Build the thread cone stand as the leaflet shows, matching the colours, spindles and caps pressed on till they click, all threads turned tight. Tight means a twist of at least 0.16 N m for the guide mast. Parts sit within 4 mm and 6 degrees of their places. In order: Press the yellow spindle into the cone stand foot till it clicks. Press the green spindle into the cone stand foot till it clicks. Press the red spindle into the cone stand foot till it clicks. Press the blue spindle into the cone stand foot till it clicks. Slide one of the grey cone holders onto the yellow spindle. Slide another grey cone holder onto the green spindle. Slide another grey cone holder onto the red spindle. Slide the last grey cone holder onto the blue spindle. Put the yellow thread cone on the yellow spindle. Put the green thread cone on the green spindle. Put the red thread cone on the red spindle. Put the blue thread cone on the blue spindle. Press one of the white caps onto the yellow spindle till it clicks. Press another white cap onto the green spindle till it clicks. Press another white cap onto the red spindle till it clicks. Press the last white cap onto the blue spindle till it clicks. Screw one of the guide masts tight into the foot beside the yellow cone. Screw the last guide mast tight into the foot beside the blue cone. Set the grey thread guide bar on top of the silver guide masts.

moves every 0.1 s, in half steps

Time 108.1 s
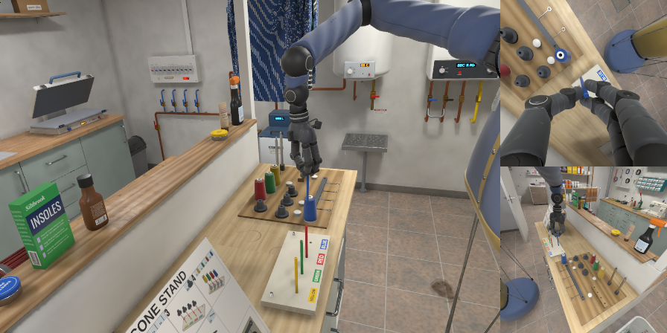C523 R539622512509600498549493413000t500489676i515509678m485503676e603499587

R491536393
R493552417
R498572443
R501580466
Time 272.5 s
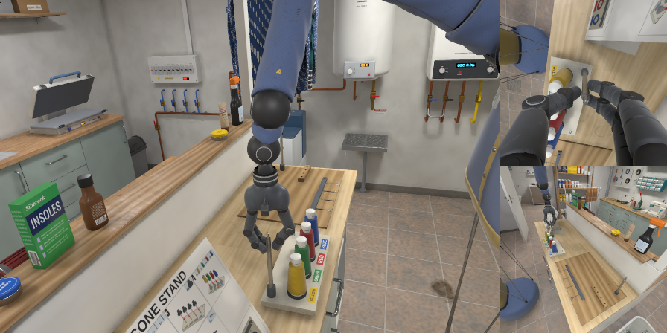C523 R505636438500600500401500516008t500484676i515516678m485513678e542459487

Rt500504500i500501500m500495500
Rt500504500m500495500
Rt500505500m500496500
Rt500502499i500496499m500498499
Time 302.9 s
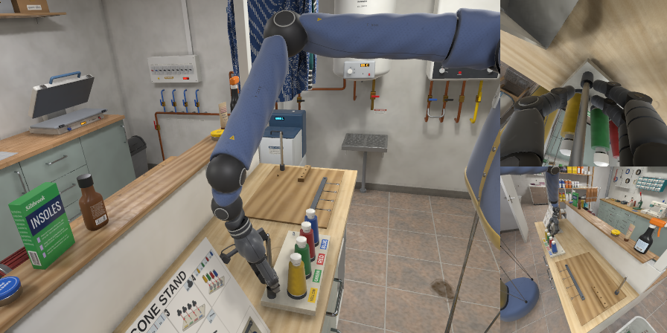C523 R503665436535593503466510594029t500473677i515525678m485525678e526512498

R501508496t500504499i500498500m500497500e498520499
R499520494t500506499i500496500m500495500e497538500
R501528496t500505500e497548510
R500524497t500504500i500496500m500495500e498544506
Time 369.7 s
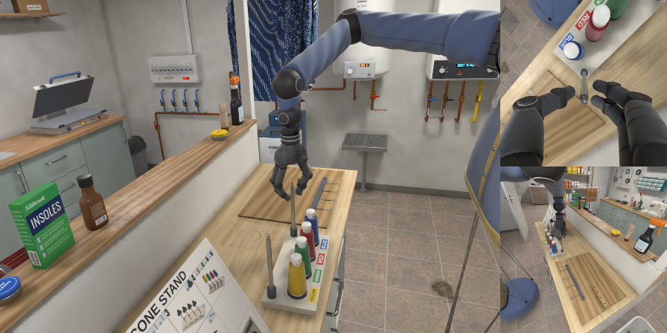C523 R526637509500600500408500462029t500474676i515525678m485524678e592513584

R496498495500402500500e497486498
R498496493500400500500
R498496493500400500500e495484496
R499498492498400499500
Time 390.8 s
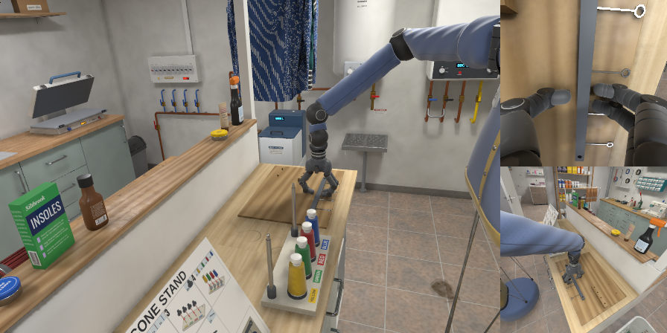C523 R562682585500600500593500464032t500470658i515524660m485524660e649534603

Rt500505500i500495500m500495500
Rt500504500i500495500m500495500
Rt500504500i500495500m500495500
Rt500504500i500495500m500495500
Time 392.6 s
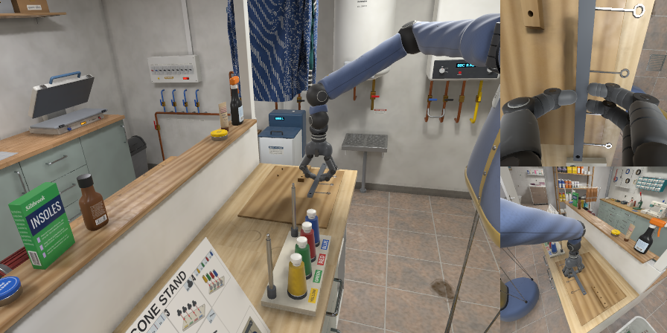C523 R562660585499600500593501464015t500478659i515515660m485515660e656529603

R497370490
R493380480e513468500
R483394462e493466500
R473406439
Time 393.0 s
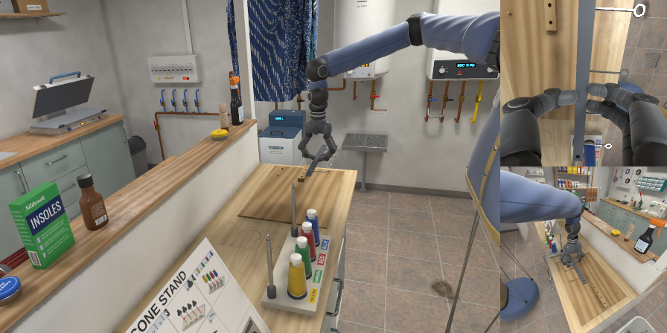C523 R560637580499600500593501464015t500478659i515515660m485515660e661521603

R464420415
R457434395
R451450382498498499500e414472490
R450462377e407472487
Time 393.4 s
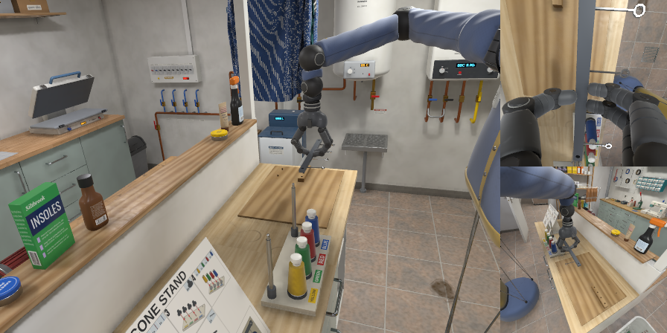C523 R552626562500600500594501465015t500478659i515515660m485515660e647515602

R453470376498498499500e399476481
R452476378e395466476
R451478380e389434464
R452476381500498500500e390426457
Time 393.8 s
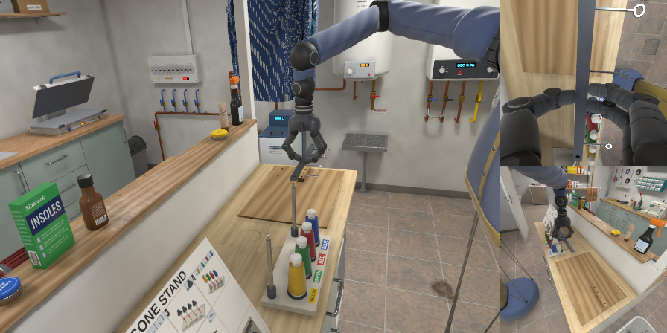C523 R540620534500600501594500465015t500478659i515515660m485515660e624506596

R454474379e392448453
R453476377e397472454
R452476375497498500500e398482450
R450478377e396482441
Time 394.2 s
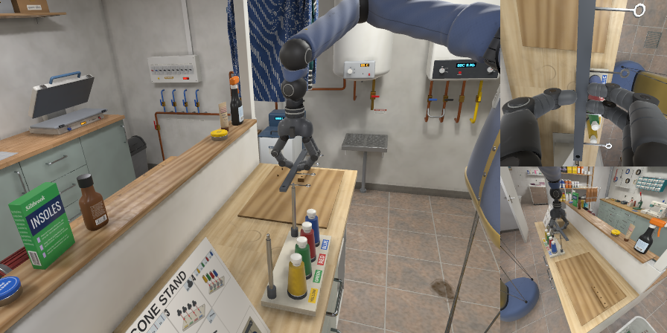C523 R531616511500600501594500467015t500478659i515515660m485515660e599496585

R450478377e397484434
R452482375e399486428
R454494379499498502500e405468420
R459510391e413472419
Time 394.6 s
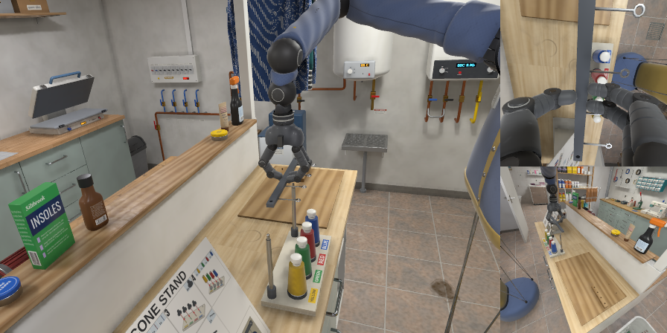C523 R519614483500600501595500468015t500478659i515515660m485515660e576491568

R469528416e432500441
R481544443e449530461
R490544470
R497536488
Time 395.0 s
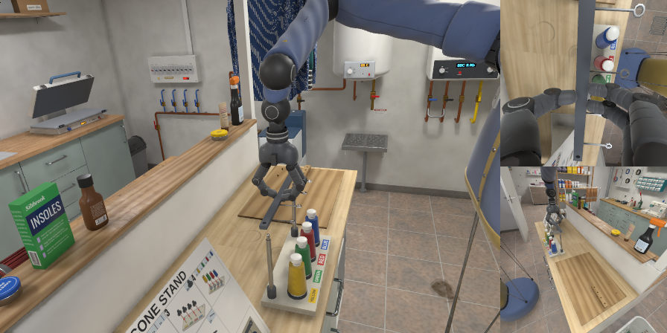C523 R515623473500600500595500468015t500478659i515515660m485515660e564493557

R501520496
hold
hold
R509500492500498503500
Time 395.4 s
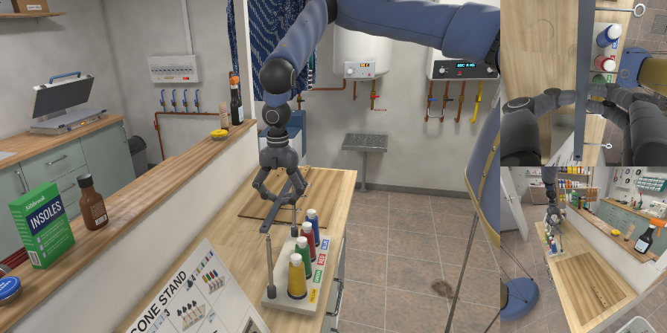C523 R515625473500600500595500468015t500478659i515515660m485515660e563495557

R513504490502498504500
R510508493502498504500
R505510496
R502514497
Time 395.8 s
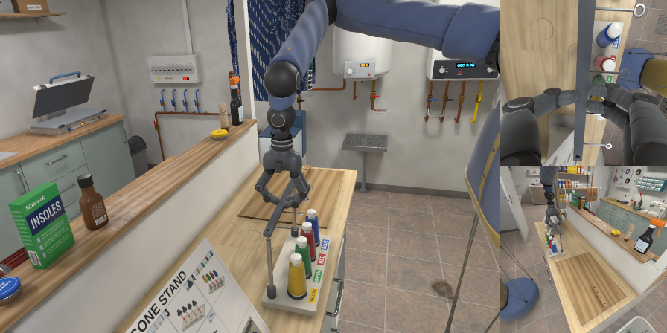C523 R517627472498600501595502469015t500478659i515515660m485515660e562496557

R502516497
R500518497
R500518497
R502510497
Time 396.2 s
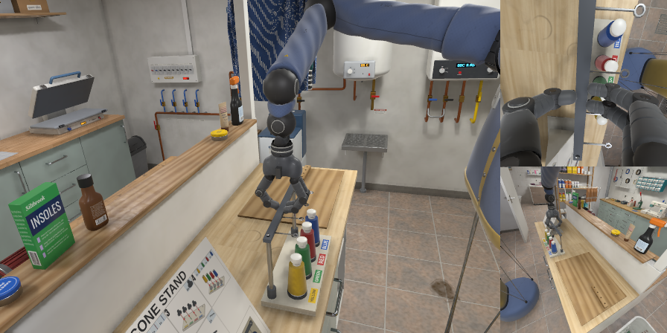C523 R516631472498600501595502469014t500478658i515515660m485515660e561499557

hold
R502500497
hold
Rt500504498i500497499m500497499
Rt500501500i500499500m500499500
Rt500499500i500501500m500501500
Rt500498500i500502500m500502500
Rt500497500i500504500m500504500
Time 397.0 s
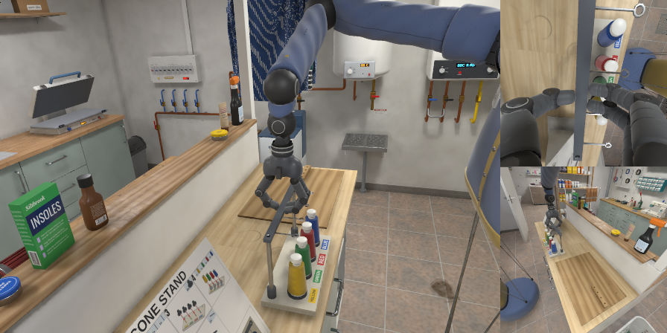C523 R516631472498600501595503469018t500476659i515516660m485516660e561500557

Rt500496500i500505500m500505500
Rt500488500i500514500m500513500
Rt500491500i500512500m500512500
Rt500496500
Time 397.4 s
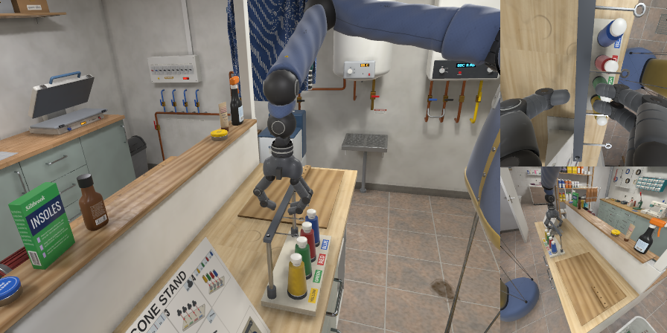C523 R516632472498600501595502469040t500466659i515529660m485528660e561500557

Rt500501500
R502496497
R501486498
R500470497e507480500
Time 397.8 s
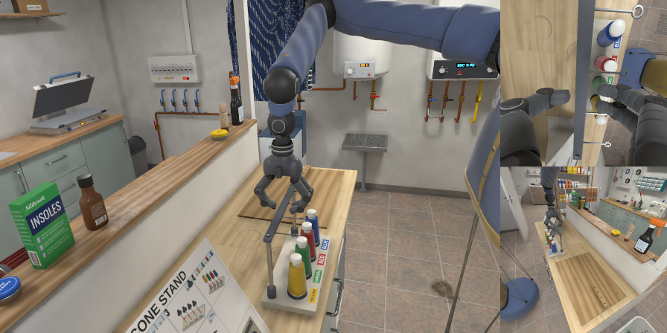C523 R516630472498600501595502469041t500468659i515531660m485530660e562499557

R502450497e513466502
R508432493e518456503
R527418488
R549412482
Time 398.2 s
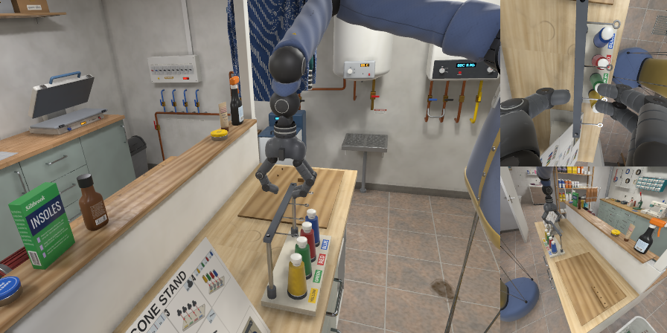C523 R520616471497600501595503469041t500468659i515531660m485531660e565490558

R568416476
R579424472e531448506
R579434472
R571444473
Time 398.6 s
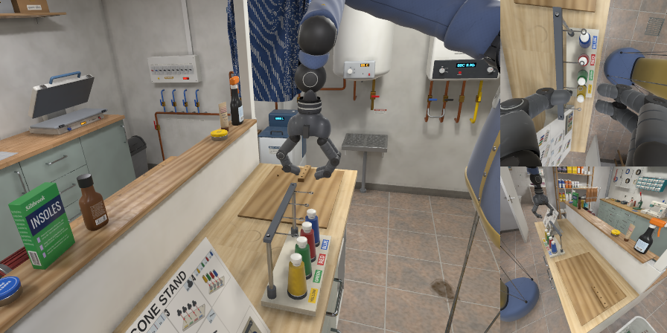C523 R536601466496600501595504469041t500468659i515531660m485531660e572478559

R551462479
R532476487
R516488492
hold
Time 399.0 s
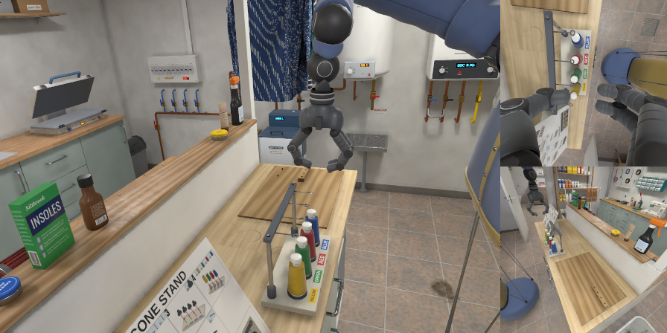C523 R542596464497600501595503469041t500468659i515531660m485531660e574474559

hold
hold
hold
hold
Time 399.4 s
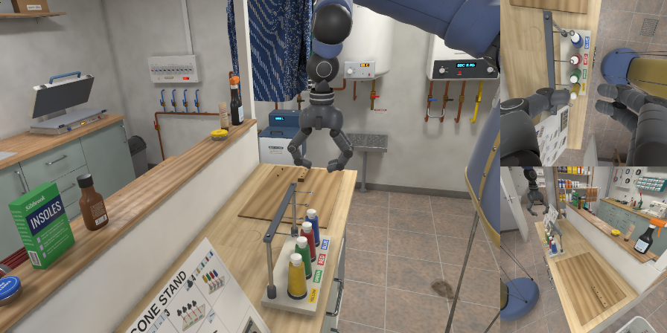C523 R542596464498600501595503469041t500468659i515531660m485531660e574474559

hold
hold
hold
hold
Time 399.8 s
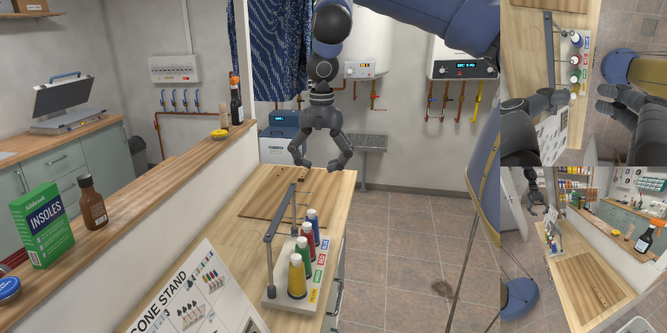C523 R542596464498600501595502469041t500468659i515531660m485531660e574474559

R502498497
done
